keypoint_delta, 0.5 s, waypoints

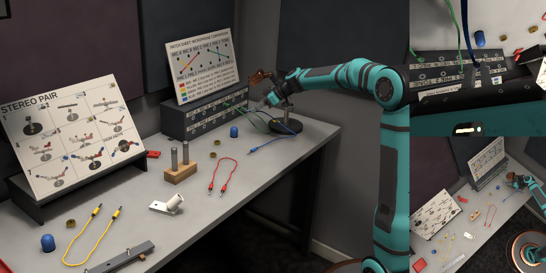R 209 659 1585, -75 64 18, -24 -1 -97, 13. Base. Camera 790, 0 45 90, 100 0 0

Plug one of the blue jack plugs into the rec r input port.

R464568589548501561537501594 B500500500
